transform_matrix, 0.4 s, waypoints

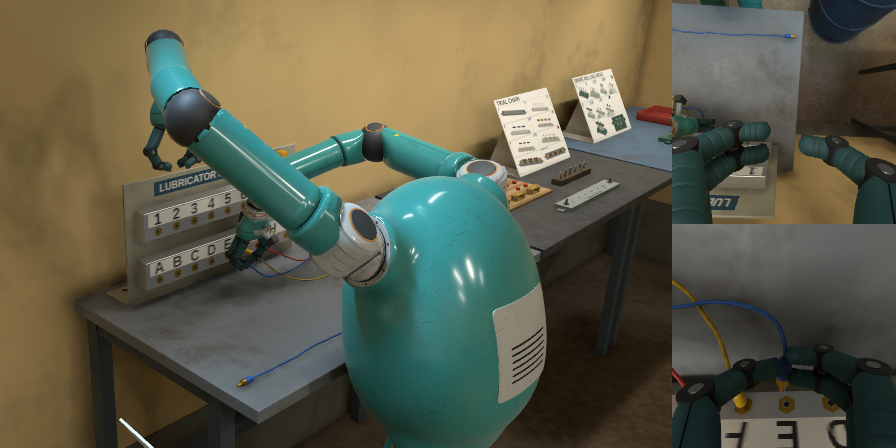R 537 -10 61, 24 -1 -97, 0 100 -1, 4, tips 0 -11 130, 12 10 130, -12 10 131. L 440 268 385, -13 1 -99, 1 100 1, 24, tips 0 22 129, 12 -20 130, -12 -20 130. Base. Camera -756 1201 861, 60 -72 -36, -75 -65 5
right matrix: -0.970 0.000 0.242 0.537 -0.002 1.000 -0.010 -0.010 -0.242 -0.011 -0.970 0.061; gripper: 0.004; thumb: 0.000 -0.011 0.130; index: 0.012 0.010 0.130; middle: -0.012 0.010 0.131
left matrix: -0.991 0.006 -0.134 0.440 0.005 1.000 0.009 0.268 0.134 0.008 -0.991 0.385; gripper: 0.024; thumb: 0.000 0.022 0.129; index: 0.012 -0.020 0.130; middle: -0.012 -0.020 0.130
base: 0.000 0.000 0.000

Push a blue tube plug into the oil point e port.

right matrix: -0.969 0.002 0.247 0.538 0.001 1.000 -0.006 -0.011 -0.247 -0.006 -0.969 0.061; gripper: 0.000; thumb: 0.000 0.003 0.120; index: 0.012 0.001 0.125; middle: -0.012 -0.005 0.123
left matrix: -0.991 -0.009 -0.130 0.439 -0.010 1.000 0.012 0.267 0.130 0.013 -0.991 0.386; middle: -0.012 -0.019 0.130
